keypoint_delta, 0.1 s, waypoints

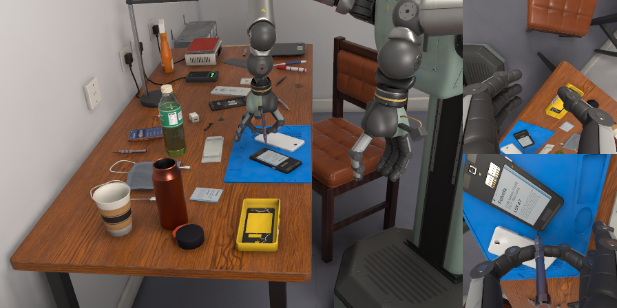R 44 706 1353, 2 100 10, -99 0 13, 5, tips 0 -13 129, 23 81 144, 0 10 131, -23 81 144. L 245 553 862, -16 98 -8, -90 -18 -40, 52, tips 0 36 145, 23 -34 146, 0 -34 146, -23 -34 146. Base. Camera 770, -4 49 87, 100 8 0

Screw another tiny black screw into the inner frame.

R500508500496499500506499499t500521484i500501500m500467467r500501500 L500500500505501501496499498t500500500i500500500m500500500r500500500 B500500500
